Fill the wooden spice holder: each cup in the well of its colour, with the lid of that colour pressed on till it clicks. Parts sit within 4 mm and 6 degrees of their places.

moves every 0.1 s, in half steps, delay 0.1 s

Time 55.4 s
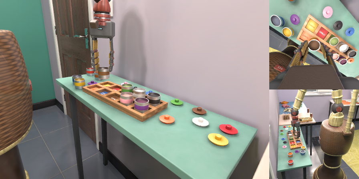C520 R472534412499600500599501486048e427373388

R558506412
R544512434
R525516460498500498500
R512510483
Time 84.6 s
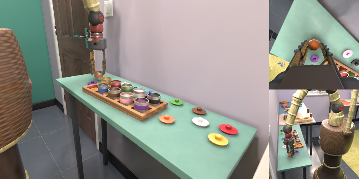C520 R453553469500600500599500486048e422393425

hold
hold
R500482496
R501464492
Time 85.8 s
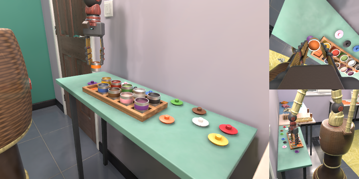C520 R455534443500600501599500486048e419375405

R507504398
R506508408
R503512434
R502514462
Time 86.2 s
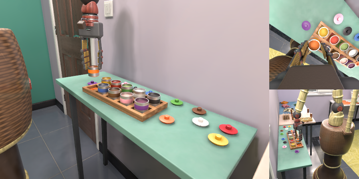C520 R457535423500600501599500486048e421372395

R500510482
hold
hold
hold
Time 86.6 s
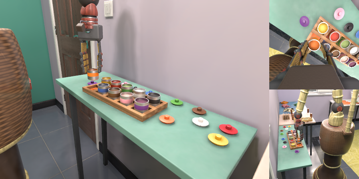C520 R457537419500600500599500486048e423373393

R500510498
R502524498
R504538498
R504544498
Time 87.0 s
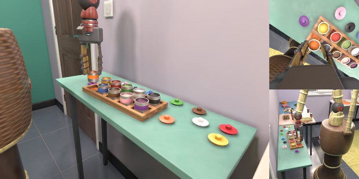C520 R457541420500600500599500486048e424375395

R500538498
R498528496
R498518498
R498512498
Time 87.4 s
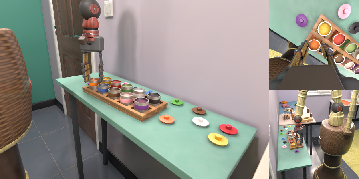C520 R458550420500600500599500486048e429381398

R498506498
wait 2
R500498496500500500510
R500498496500500500509
hold
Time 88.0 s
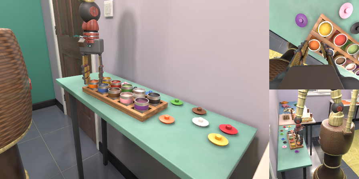C520 R458551420500600500599500486048e430383399

hold
R498496498
hold
R498494498
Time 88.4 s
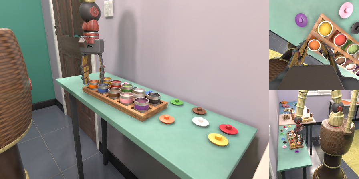C520 R458551420500600500599500486057e430383399

R500480498
R502464498500500500470
R510454499
R524452501
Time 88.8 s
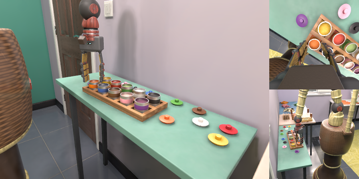C520 R458548420500600500599500486057e428380398

R558464506500502500500
R589480512500506500500
R607490514500506500500
R611494514500506500500
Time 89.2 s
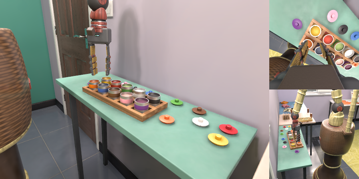C520 R469540421500600500599500484042e430378395

R613498515500508500500
R609506512500508498500
R597524511
R579542511500504498500
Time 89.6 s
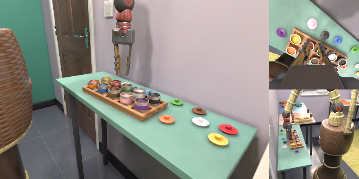C520 R493541425499600500598501479027e442385395

R550546506
R520538502
R502520500
hold
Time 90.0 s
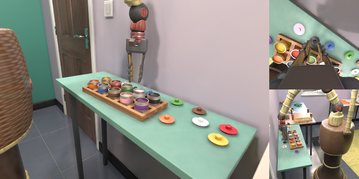C520 R506550426499600499597501477027e451395397

hold
hold
hold
hold
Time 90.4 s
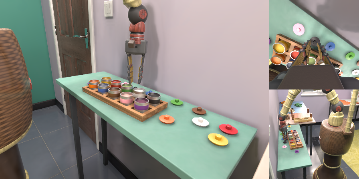C520 R505551426500600500597500477027e451396398

hold
R498498500
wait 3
R498498498
R500502498
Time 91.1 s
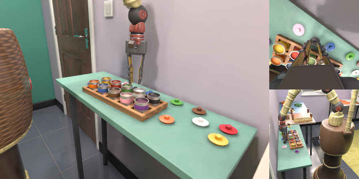C520 R505551427500600500597500477027e451396398

R500506496
R500508496
R500508498
R500506498
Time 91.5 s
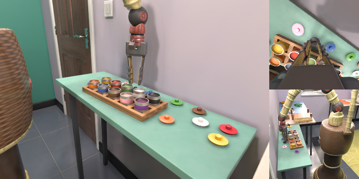C520 R505553426500600500597500477027e452397398

R500506498
R498506498
R498506498
R498506500
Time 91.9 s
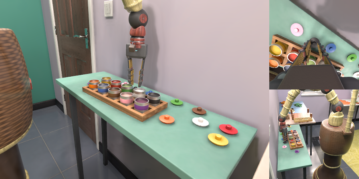C520 R506555426500600500597500477027e453399398

R498508500
R498508498
R498508498
R500506498
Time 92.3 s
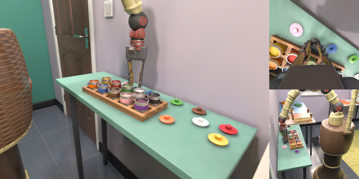C520 R506557426500600500597500477027e453401399

R498506500
R498506500
R498504498
R498496498
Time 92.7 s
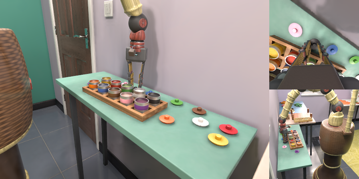C520 R506559426500600500597500477027e454402399

hold
hold
hold
hold
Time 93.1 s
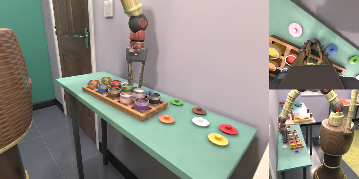C520 R506559426500600500597500477027e454402399

hold
R498496500500500500482
hold
hold
R500498498
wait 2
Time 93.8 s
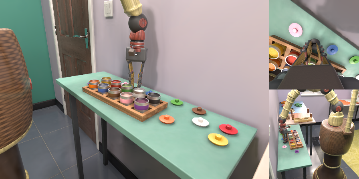C520 R506559426500600500597500477016e454402399

hold
R498496498500500500494
R498496498500500500504
hold
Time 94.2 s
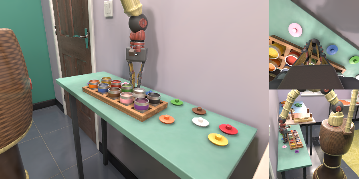C520 R506559426500600500597500477014e454402399

hold
hold
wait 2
R498482498
R500464496
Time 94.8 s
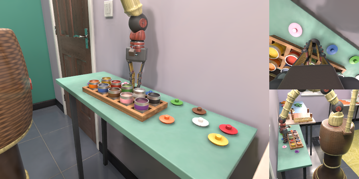C520 R506559426500600500597500477014e454402399

R503438488
R507422475
R515416455
R523426434
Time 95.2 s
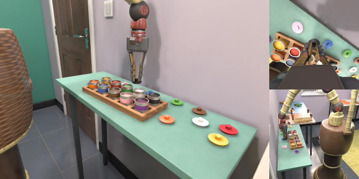C520 R507546423500600500597500477014e450393395

R529446419
R534464409500500500500
R535482403
R535492401
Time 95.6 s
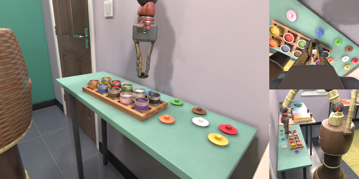C520 R514536405500600501597500477014e449386384

R533502405
R529508417
R521512442
R510514467
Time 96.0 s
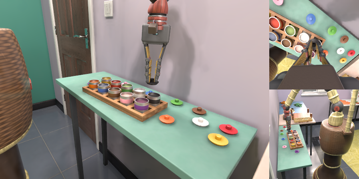C520 R521537386500600501597501477014e454387373

R502508486
hold
hold
hold
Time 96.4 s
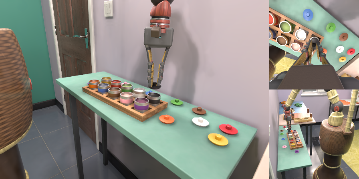C520 R522539383500600500597500477014e455388371

hold
R498498500
R498506500
R500518498
R500528498
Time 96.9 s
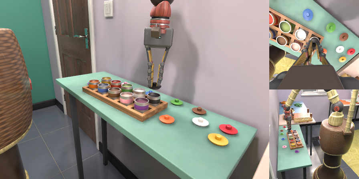C520 R522539383500600500597500477014e456389371

R498530500
R496526500
R494520499
R494516499
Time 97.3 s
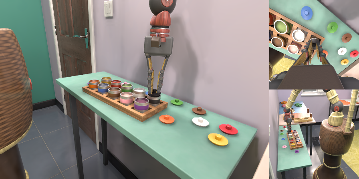C520 R522546383500600500597500477014e459393372

R494514499
R492518499
hold
hold
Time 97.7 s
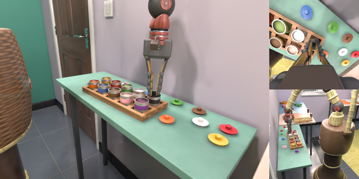C520 R522548383501600500597500477014e459395372

R496506500
R498496500500500502513
R498494500
hold
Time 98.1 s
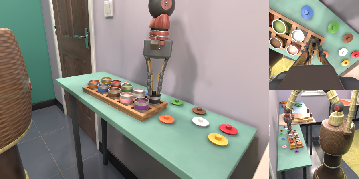C520 R522548383500600500597500477014e459395372

R496494500
hold
hold
R498494502
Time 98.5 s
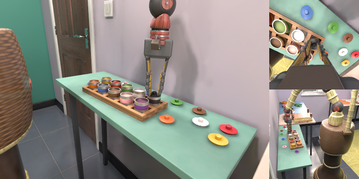C520 R522547383500600500597500477028e459394372

R498482502
R496468504
R483468512
R463478526
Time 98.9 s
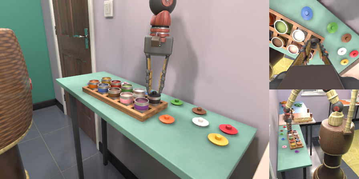C520 R522544383500600500597500477027e458392372

R441486546
R425492560
R416498569
R416500569500500500500
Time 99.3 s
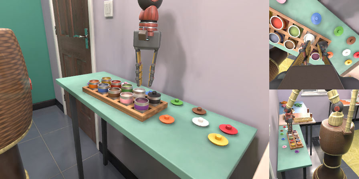C520 R511541392500600500597500477027e451387377

R416500567
R414500567
R416500567
R416500567
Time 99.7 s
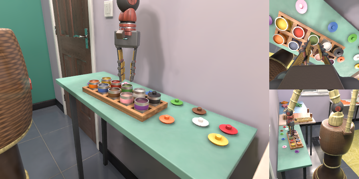C520 R494542407501600499597499477027e443383386

R416500567
R416502567
R416502567
R416502567
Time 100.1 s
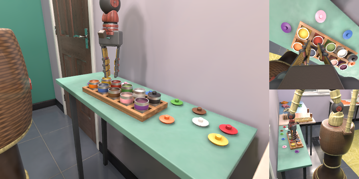C520 R476543422501600499597499477027e434381396

R418504567
R420510566
R425520560
R434532551
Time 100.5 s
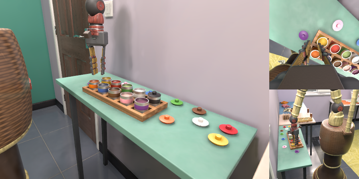C520 R458544437501600499597499477027e425380406

R458536534
R482532516
R496516504
hold
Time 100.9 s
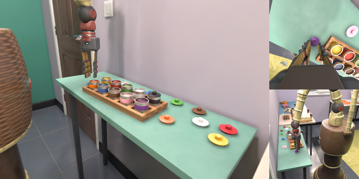C520 R448552445500600499597499477027e422386414

R500496496
hold
hold
hold
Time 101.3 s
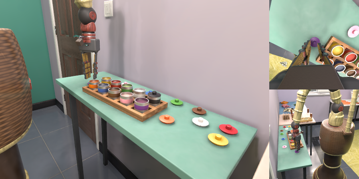C520 R448553445500600500597500477027e422386414

R502512498
R504526498500500500482
R502530498
R500522498
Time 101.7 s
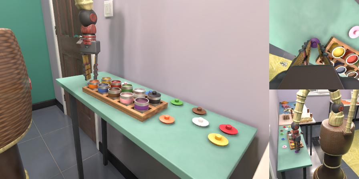C520 R449556445500600500597500477027e424389415

R498510498
hold
hold
hold
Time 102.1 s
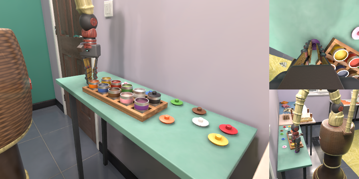C520 R449559445500600500597500477014e425392417

hold
hold
hold
hold
R500496496
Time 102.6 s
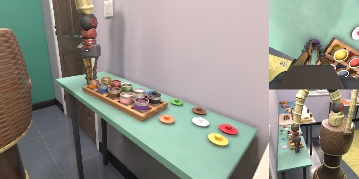C520 R449559445500600500597500477013e425392417

hold
hold
hold
R500482496
R503462494
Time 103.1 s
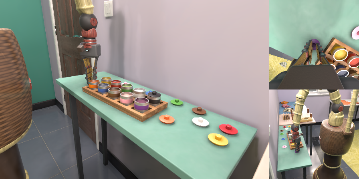C520 R449559445500600500597500477013e425391417

R510436485
R519422470
R536422452
R549432437
